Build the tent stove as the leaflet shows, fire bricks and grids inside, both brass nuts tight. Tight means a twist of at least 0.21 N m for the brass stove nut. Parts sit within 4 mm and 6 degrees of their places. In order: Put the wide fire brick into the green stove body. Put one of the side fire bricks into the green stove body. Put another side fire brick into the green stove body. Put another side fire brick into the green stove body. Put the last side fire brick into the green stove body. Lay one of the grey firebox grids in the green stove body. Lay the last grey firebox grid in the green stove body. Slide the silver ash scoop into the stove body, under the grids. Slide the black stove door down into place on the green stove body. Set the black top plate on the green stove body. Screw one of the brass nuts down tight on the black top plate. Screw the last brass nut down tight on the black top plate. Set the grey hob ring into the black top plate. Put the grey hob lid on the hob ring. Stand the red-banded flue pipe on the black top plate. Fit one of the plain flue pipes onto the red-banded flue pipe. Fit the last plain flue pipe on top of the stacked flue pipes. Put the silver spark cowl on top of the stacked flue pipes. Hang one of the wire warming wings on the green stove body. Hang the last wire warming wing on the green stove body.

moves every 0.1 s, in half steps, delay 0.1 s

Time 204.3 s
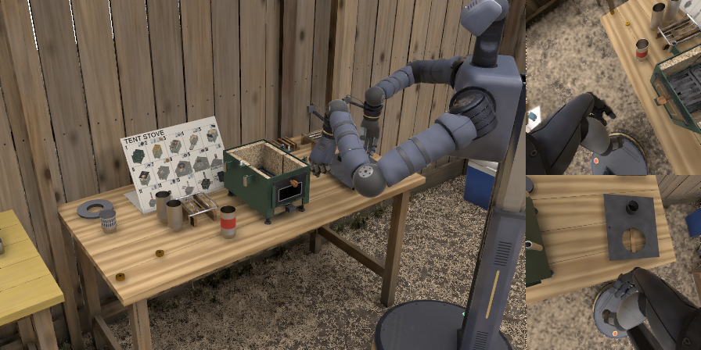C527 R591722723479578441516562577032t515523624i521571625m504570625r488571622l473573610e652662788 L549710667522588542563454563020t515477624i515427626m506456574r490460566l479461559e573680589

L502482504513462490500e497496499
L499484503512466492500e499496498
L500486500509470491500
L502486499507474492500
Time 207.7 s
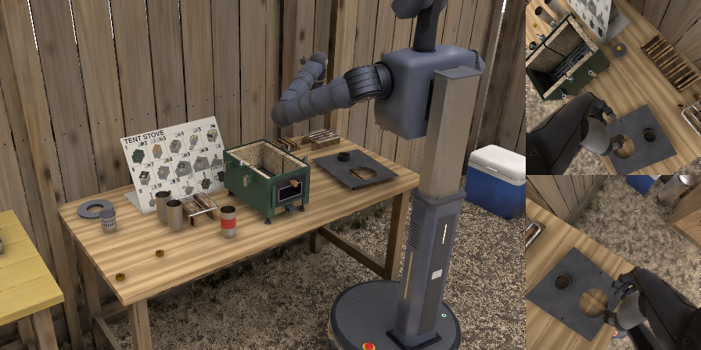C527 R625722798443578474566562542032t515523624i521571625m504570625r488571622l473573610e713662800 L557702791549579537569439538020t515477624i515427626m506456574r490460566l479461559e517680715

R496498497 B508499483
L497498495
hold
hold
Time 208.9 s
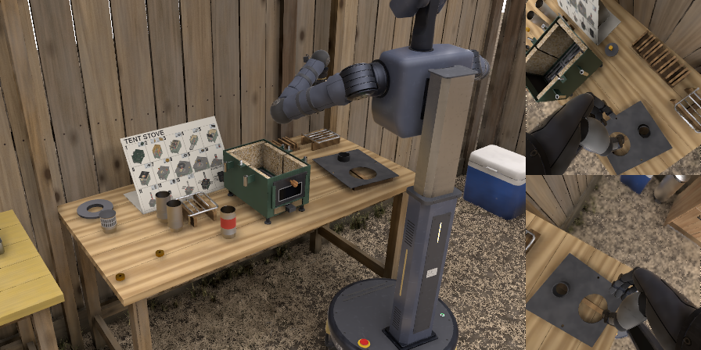C527 R628722800442578476568562539032t515523624i521571625m504570625r488571622l473573610e717662799 L559702795551579535571439535020t515477624i515427626m506456574r490460566l479461559e517680724

Lt500527501i502476500m498474544r498486542l500498529
Lt500529498i502477496m498449544r495455553l496473547
Lt500520496i502483495m499443525r497440539l493443538
Li504489497m500469507r499448513l494442514
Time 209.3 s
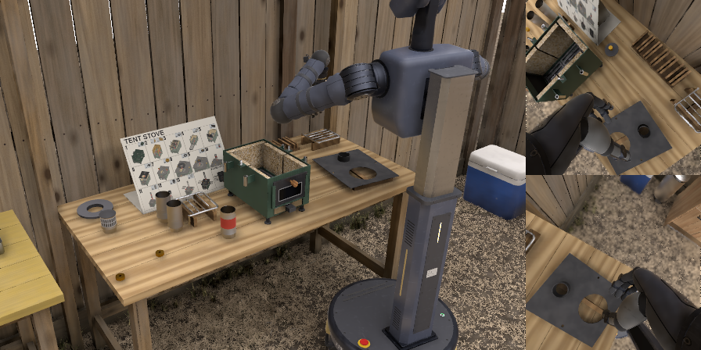C527 R628722800442578476568562539032t515523624i521571625m504570625r488571622l473573610e717662799 L559702795551579535571439535080t515506625i517401626m504420624r487434618l478448601e517680724

Lt500504499i503493498m500483500r501476500
Lm500494499r501488498l499485494
Lm500495499l499493496
R500504500 L500504500t500490502i500505502m500504500r500504499l500505502
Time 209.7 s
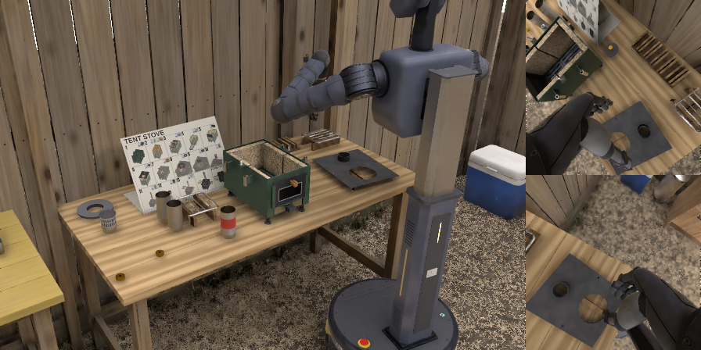C527 R628722800442578476568562539032t515523624i521571625m504570625r488571622l473573610e717662799 L559702795551579535571439535096t515513623i521393624m504395625r487395622l472399604e517680724

R502520499 L503526501t500488502i500512502m500512500r500511500l500510505e492498493
R504542500 L503552501t500486501m500512500r500512500l500512504e490498487
R507564501500502500500 L504576503t500489500i501511500m500511500r500512500l500512502e498514481
R512580501 L504594505500502500500t500491499i501510499m500512500r500512500l500512501e508528479
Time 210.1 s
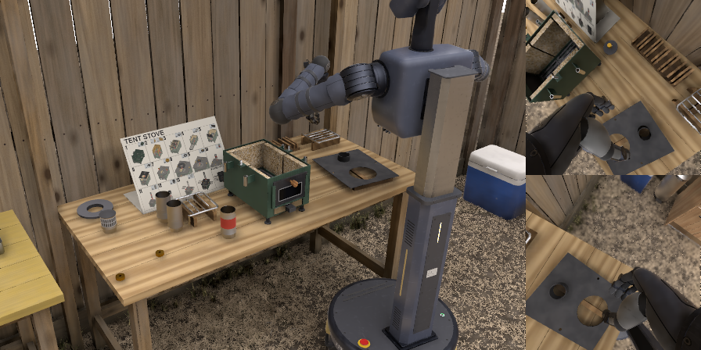C527 R628728801442578476568562539032t515523624i521571625m504570625r488571622l473573610e717663799 L560710796551579535571439535078t515498625i521405626m504406625r487406622l473411609e515680723

R512590501502504499500 L507606506t500490500i500510500m500512500r500512500l500511500
R512592501 L507608506500502500500t500488500i500511500m500512500r500512500l500509500
R512586501 L506610504t500489500i500512500m500512500r500512500l500503500
R512576501500502500500 L506608504t500490500i500512500m500511500r500505500l500503500
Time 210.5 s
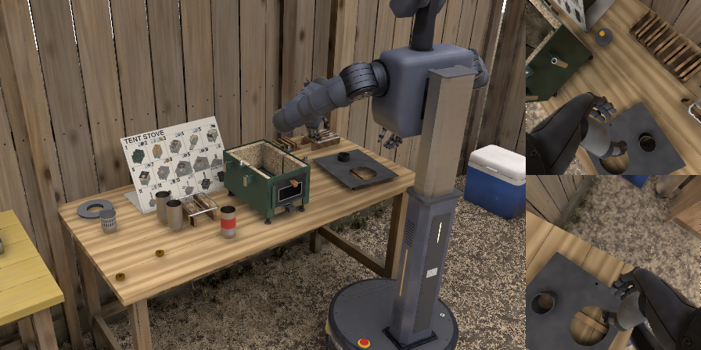C527 R631747801442579478569561538032t515523624i521571625m504570625r488571622l473573610e717670796 L561733797551579534571439534050t515485625i521419626m504421625r487421622l473425609e518687719

R507558501 L507602506500502500500t500498500i500505500m500505500r500505500
R504538500500502500500e493510499 L506592504t500497500i500505500m500503500r500503500
R503518501 L504570503i500502500r500503500
L503548501t501490498i500506499m500504499
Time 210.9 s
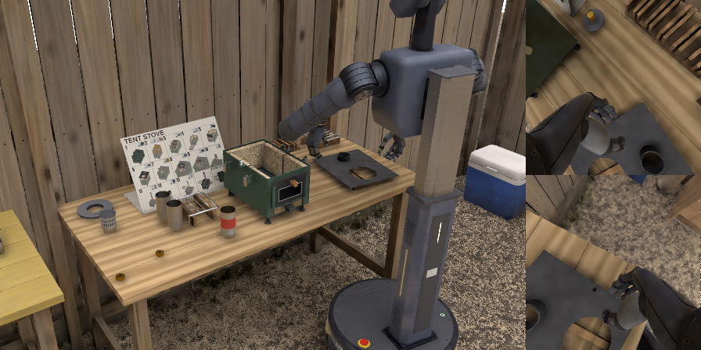C527 R632758801442578478569562537032t515523624i521571625m504570625r488571622l473573610e716675794 L562754798552579533571439534036t515479625i521428626m504429625r488428622l472427609e524694717

R499500498 L500522500t500496499i500503499m500501499
L500506500t499500500i500499500m500499500
Lt499503501i500498501m500498501
L500500500
Lt500501500
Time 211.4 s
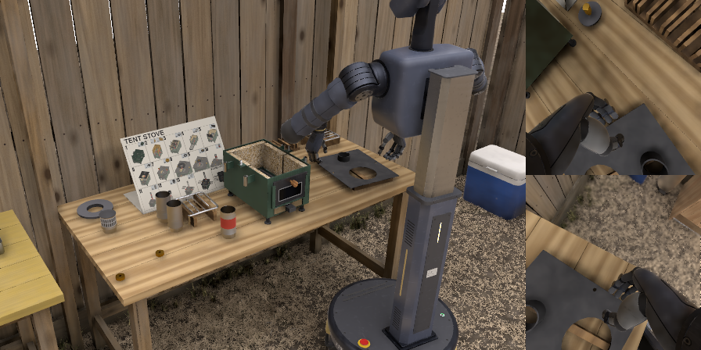C527 R632759801442579478569562537032t515523624i521571625m504570625r488571622l473573610e715675794 L562759798552579534571439534032t515476624i521430626m504429626r488429622l472427609e526696717

hold
R503512501 L502510499
R503530501502502499500 L503530501503502501500
R503544501 L504544503
R500548500 L501548502500500500500
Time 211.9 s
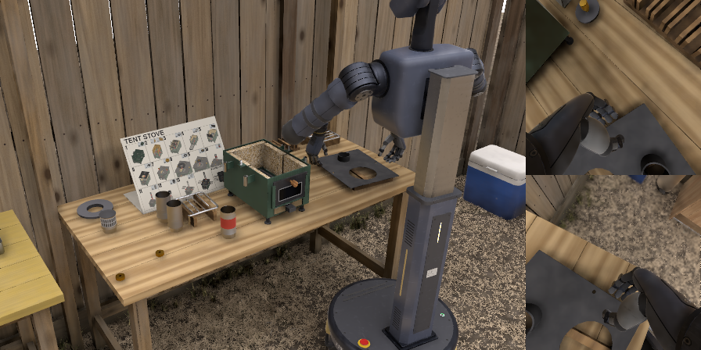C527 R632763801442579479570561537032t515523624i521571625m504570625r488571622l473573610e715677794 L563763798552579534572439533032t515477624i521430626m504429626r488429622l472427609e527697717

R496540497 L505540502
R491528495 L511530504
R483516492 L517516508
R479508488 L523506511
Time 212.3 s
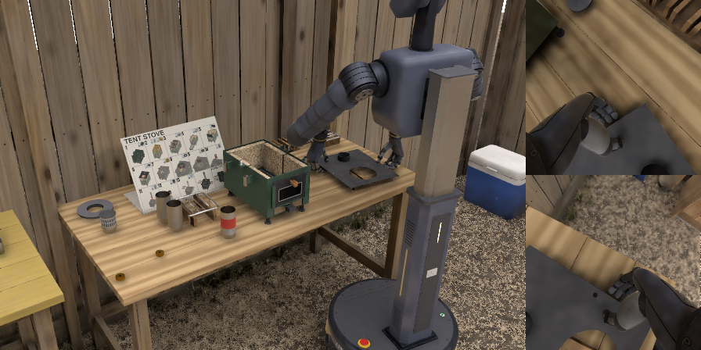C527 R631771801442579479570561537032t515523624i521571625m504570625r488571622l473573610e712681792 L564771799552578534571438533032t515477624i521430626m504429626r488429622l472427609e531700717

R477500489 L523500511
R480496490 L520496510
R486496493 L512496507
R491496495i500499500
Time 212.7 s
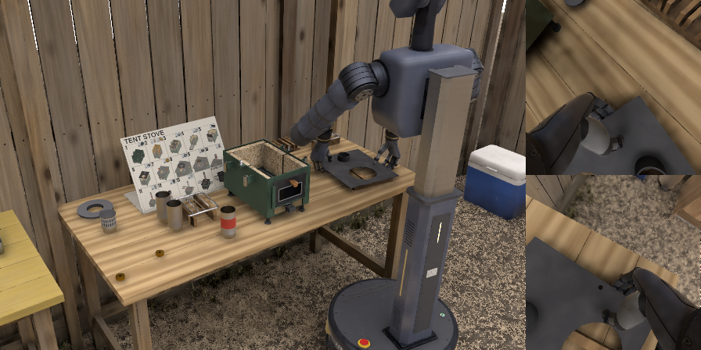C527 R627771799442579480570561537032t515523624i521571625m504570625r488571622l473576610e709683793 L569771801552579534572439533032t515477624i521429626m504429626r488429622l472425609e534701720

Rl500496500 Li500501499
Ll500504500
Ri500497499l500495499
Rl500495499 Lt500497501
Ri500497500l501494499 Lt500493500
Rl501493500 Lt501492500
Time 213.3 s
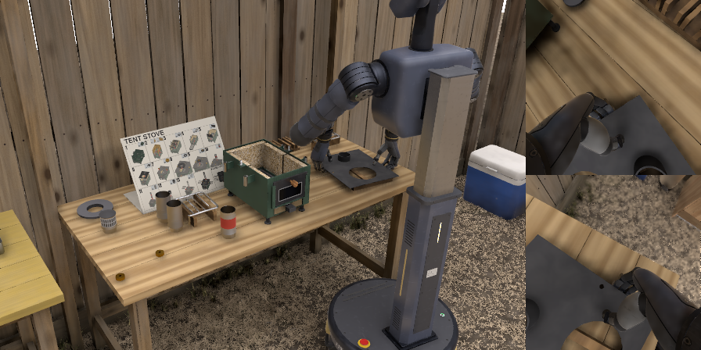C527 R627771798442579480570561537032t515523624i521571625m504570625r488571622l472576609e708684792 L569771802552579534572439533031t515475625i521429625m504429626r488429622l473424609e535701720

Ri500497500 Lt501491499
Rl501493500 Lt501491499
Lt501491499
Rl502493499 Lt501492498
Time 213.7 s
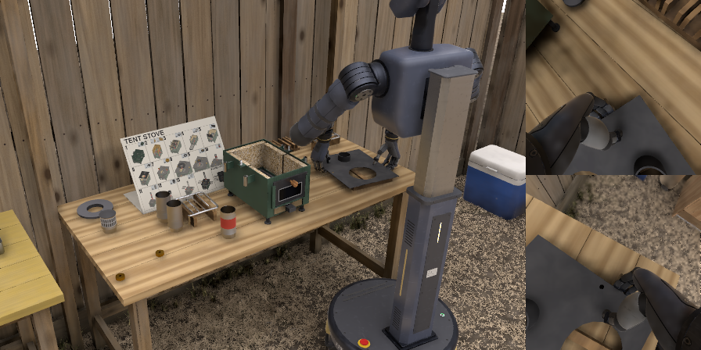C527 R627771798442579480570561537032t515523624i521571625m504570625r488571622l471574609e708684792 L569771802552579534572439533020t516464624i521429625m504429626r488429622l473424609e535701720

Ri499497500 Lt502491498
Rl502492499 Lt502491498
Rl502492500 Lt501491497
Lt500490497l499504500
Ri501497499l503493500
Lt499490497
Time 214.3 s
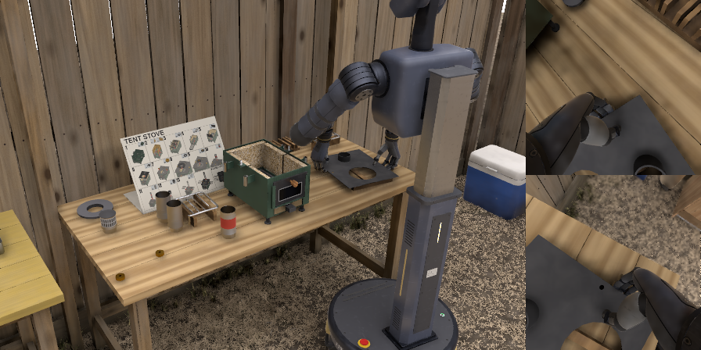C527 R627771798442579480570561538032t515523624i520570626m504570625r488571622l471573609e708684792 L569771802552578534572438532013t517456623i521428625m504429626r488429622l473423609e535701720

Rt499503501l502496500
Rt500507500 Li500503500
Rt500507500i500499500
Rt501509499
Rt501508499
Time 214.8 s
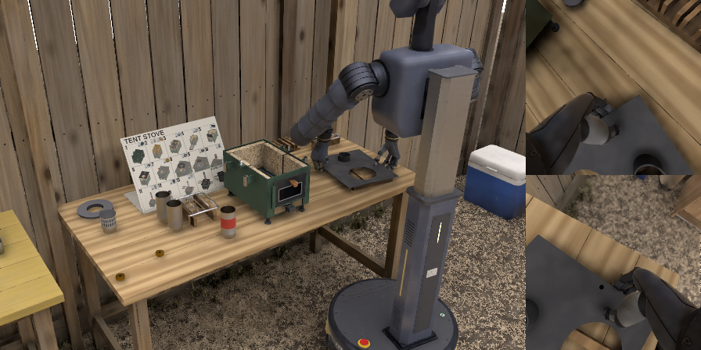C527 R627771798442579480570561537025t515530624i521570625m504570625r488571622l472574610e708684792 L569771802552578534572438532012t516455623i521427626m504429626r488429622l472422609e535701720

Rt501508499i500498500l501496500
Rt501508499
Rt501508498
Rt501508498
